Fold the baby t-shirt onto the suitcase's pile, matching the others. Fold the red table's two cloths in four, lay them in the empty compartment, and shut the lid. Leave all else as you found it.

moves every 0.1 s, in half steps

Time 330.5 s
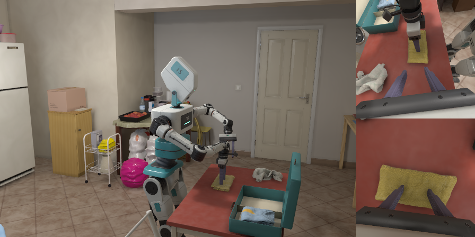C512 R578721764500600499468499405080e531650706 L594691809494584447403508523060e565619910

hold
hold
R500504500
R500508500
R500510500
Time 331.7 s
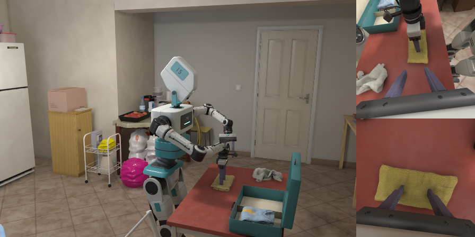C512 R578722764500600500468500405074e531650706 L594691809494584447403508523060e565619910

R500508500500500500504
R499510498500500500497
R499510498500500500490
R499508498501500502497
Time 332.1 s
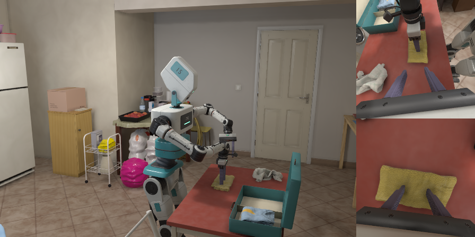C512 R578722764501600500468500405070e531650706 L594691809494584447403508523060e565619910

hold
R499510498498500501509
hold
R497510499500500500493
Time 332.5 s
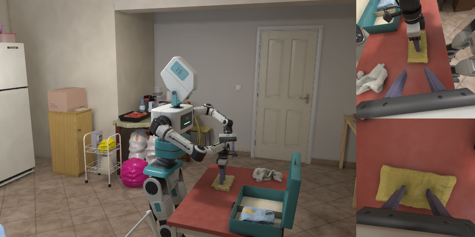C512 R579722764500600499468500405072e531650706 L594691809494584447403508523060e565619910

hold
hold
R497510499499500503504
hold
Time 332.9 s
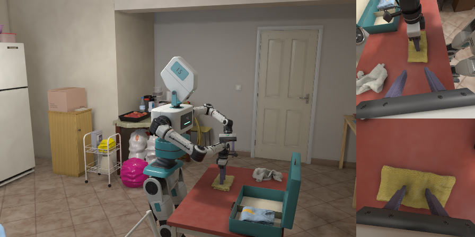C512 R579722764500600500468500405066e531650706 L594691809494584447403508523060e565619910

hold
R497512499500500500493
hold
R497510499
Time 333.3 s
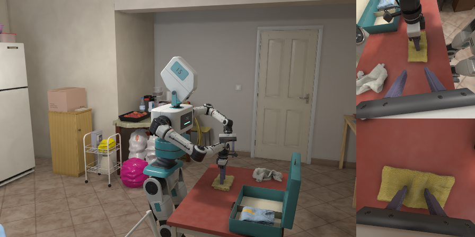C512 R579722764501600500468500405059e531650706 L594691809494584447403508523060e565619910

hold
R497510499501500502492
hold
R498510497498500501493
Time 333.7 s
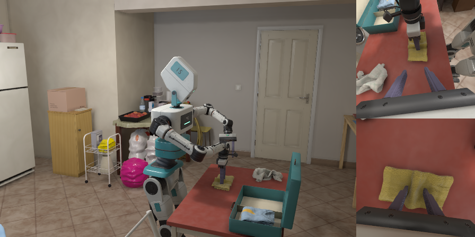C512 R579722764500600500468500405045e531650706 L594691809494584447403508523060e565619910

hold
R497512499500500500492
R497510499
R497510499499500503492
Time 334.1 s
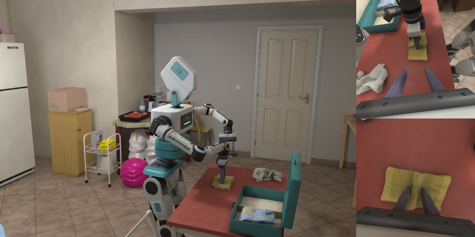C512 R579722764501600500468500405030e531650706 L594691809494584447403508523060e565619910

hold
R497510499500500500492
hold
R499510498501500502492
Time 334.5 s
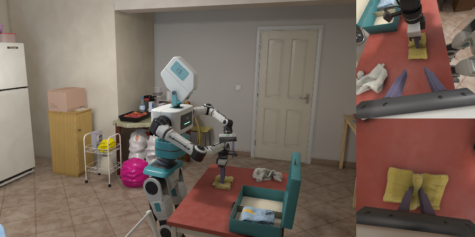C512 R579722764501600500468500405018e531650706 L594691809494584447403508523060e565619910

hold
R497510499500500500491
hold
R497512499499500503494
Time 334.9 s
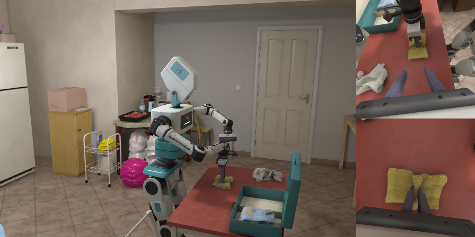C512 R579722764501600500468500405012e531650706 L594691809494584447403508523060e565619910

R497510499499500503494
R497510499500500500494
hold
R497512499
hold
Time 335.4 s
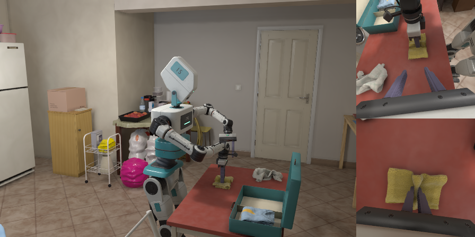C512 R579722764501600500468500405012e531650706 L594691809494584447403508523060e565619910

hold
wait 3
R499484498
R497468499499500503500
R499458498
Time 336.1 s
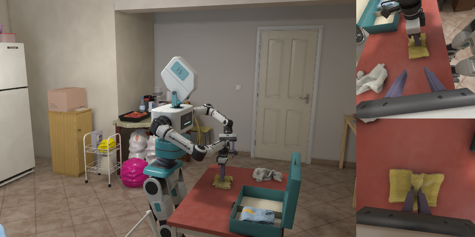C512 R578717764500600499468499405011e531649705 L594691809494584447403507523060e565619910

R500452500501500502500
R502448496500496500500
R506446494498490497500
R505444492497488495500
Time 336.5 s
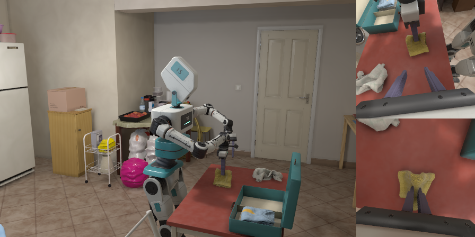C512 R579706763502600499473500404011e533644704 L594691809494584447403508523060e565619910

R505444492497488495500
R505444492497488495500
R506446487497486495500
R512456469495480496500e501462478
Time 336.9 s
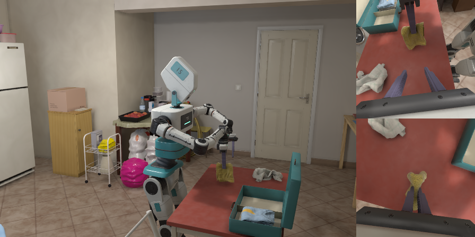C512 R580693760506600497482499402011e534638701 L594691809494584447403508523060e565619910

R519468451492472495500e494466471
R523474442491468494500e487474468
R524474439491468494500
R525474440491468494500
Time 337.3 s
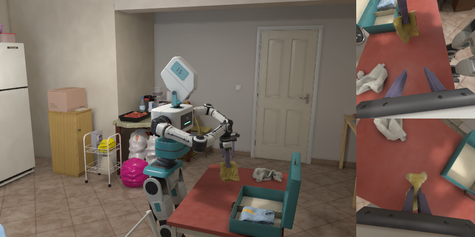C512 R585687747512599494505493400011e532631694 L594691809494584447403508523060e565619910

R525474440491468494500
R523474442491468494500
R523472442491468494500
R523474442491468494500
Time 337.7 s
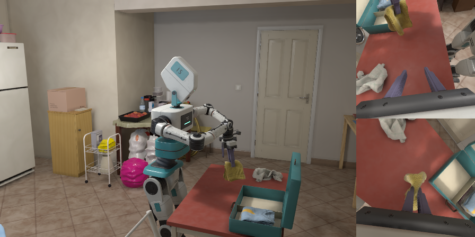C512 R590681734518598491528486405011e527627687 L594691809494584447403508523060e565619910

R526474439490468492500
R532484434489468493500
R540496427486468492500
R544502426483468492500
